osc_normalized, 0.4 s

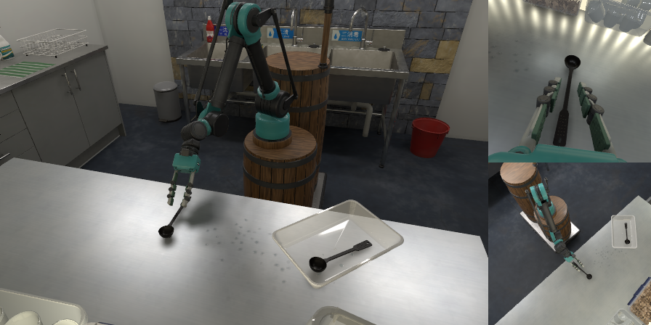R 893 -209 57, 82 7 -56, 9 -100 0, 36. Camera 1651 273 770, -80 -26 -55, -29 96 -3

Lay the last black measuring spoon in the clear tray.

[0.091, 0.005, -0.171, 0.000, 0.000, 0.000, 0.38]
